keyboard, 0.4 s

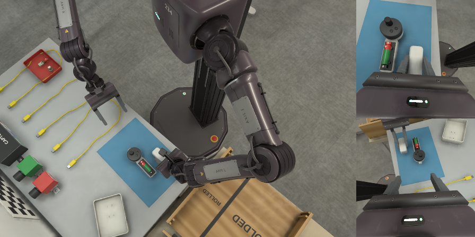R -240 1041 419, 38 76 -52, -80 -1 -60, 80. L -62 1161 286, -46 76 45, 70 0 71, 35. Base. Camera 2033, 1 93 36, 100 -1 0

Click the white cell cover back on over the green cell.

R> r1 w1 L> x35
